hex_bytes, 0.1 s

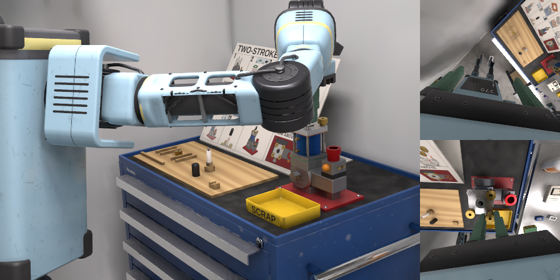R 186 372 1360, 0 100 0, 75 0 -66, 18. L -305 80 1588, 0 100 0, 93 0 -38, 110. Base. Camera 558, -2 29 96, 100 6 0

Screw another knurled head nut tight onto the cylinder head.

8007FD817800800800EB4800800800800800800000800800800
